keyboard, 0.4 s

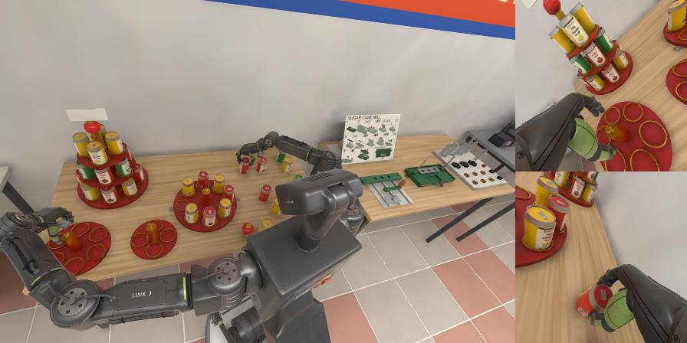R 86 898 923, 1 100 0, -94 0 34, 45, tips 15 16 124, 24 76 126, 6 75 125, -10 41 58, -22 41 53. L -530 833 418, 0 100 -1, 18 -1 -98, 64, tips 15 -7 125, 24 -86 126, 7 -86 125, -10 -40 66, -21 -39 59. Base. Camera 972, 12 71 69, 99 -17 0

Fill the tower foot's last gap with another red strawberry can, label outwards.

R> a38 r56 s38 q2 x16 thumb 0 1 0 middle 0 -2 -1
